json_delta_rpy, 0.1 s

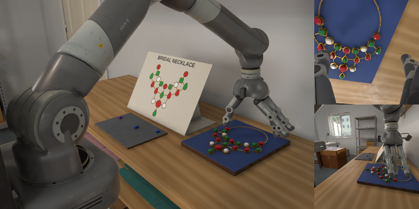R 703 -52 896, 2 -7 -100, 15 -99 8, 152, tips 0 -93 175, 30 122 160, 0 90 178, -30 124 157. Camera -102 -517 1324, 60 71 -36, 76 -65 -3

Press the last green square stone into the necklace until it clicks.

{"arm": {"position": {"x": -4.2, "y": 17.0, "z": 13.7}, "rotation": {"roll": -0.2, "pitch": -0.2, "yaw": 5.8}, "middle": {"middle_x": 0.0, "middle_y": 1.3, "middle_z": -0.2}}}
